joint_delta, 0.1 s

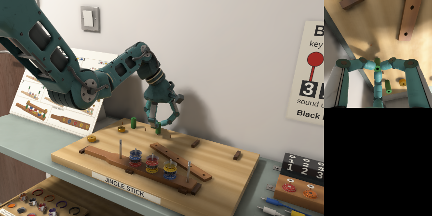R joints -2 33 74 -30 -81 -131, 603 -35 55, 0 0 -100, -66 75 0, 12, tips 0 -15 136, 12 7 136, -12 7 136. Torso joints 696. Base. Camera -133 -460 414, 82 46 -33, 50 -86 5

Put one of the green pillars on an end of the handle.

R501465604509446456488t500506496i491494493m509495494 B500500500
